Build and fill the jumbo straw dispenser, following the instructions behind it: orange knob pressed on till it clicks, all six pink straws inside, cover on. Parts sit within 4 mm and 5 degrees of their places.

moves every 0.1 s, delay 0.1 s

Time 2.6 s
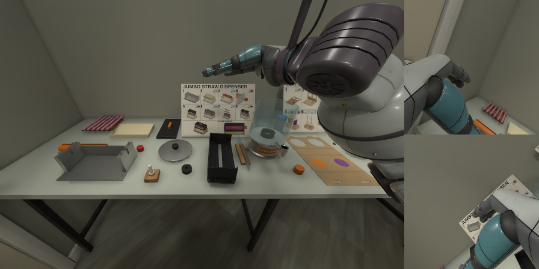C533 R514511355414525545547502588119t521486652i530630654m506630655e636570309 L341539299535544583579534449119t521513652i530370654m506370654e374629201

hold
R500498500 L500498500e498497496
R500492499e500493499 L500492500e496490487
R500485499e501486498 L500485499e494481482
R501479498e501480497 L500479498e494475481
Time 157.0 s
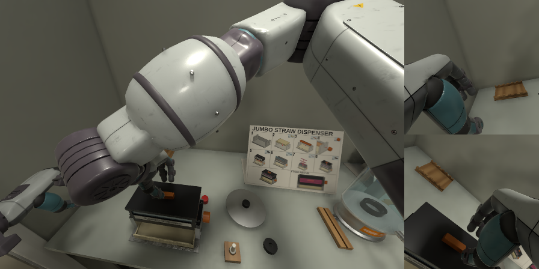C533 R474584315516599504511494599042t521527654i530590655m506589655e557484331 L405594320517582555522551417046t521476653i530409655m506409654e402651194

R525464474t501491500i500507500m500508500
R519473481
R512483488t500498500i500502500
R505492494
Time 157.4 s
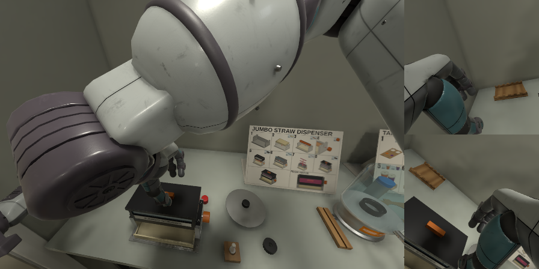C532 R482572307516599505511493599061t522517653i530598655m506599655e564477327 L405594320516582555522552417046t521476653i530409655m506409654e402651195

hold
hold
hold
hold
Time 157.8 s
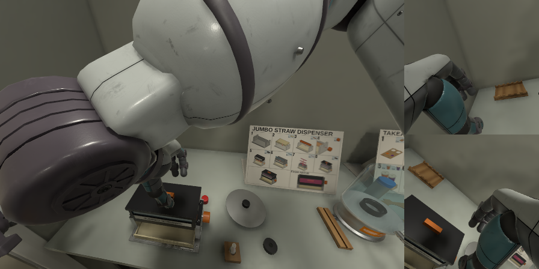C533 R484570305516599504511494599062t522517653i530599655m506599655e565476326 L405594320516582555522551417046t521476653i530409655m506409654e402651194

hold
hold
hold
hold
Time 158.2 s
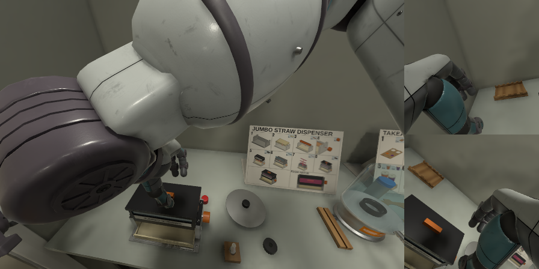C533 R484570305516599504511494599062t522517653i530599655m506599655e565476326 L405594320516582555522551417046t521476653i530409655m506409654e402651194

hold
hold
hold
hold
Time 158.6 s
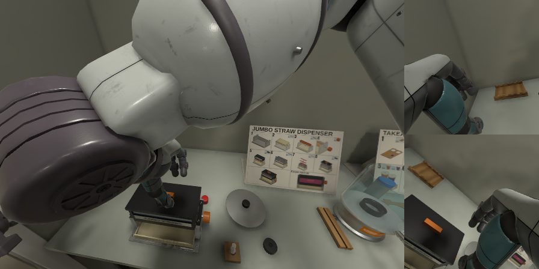C533 R484570305517599504511494599062t522517653i530599655m506599655e565476326 L405594320516582555522551417046t521476653i530409655m506409654e402651194

done
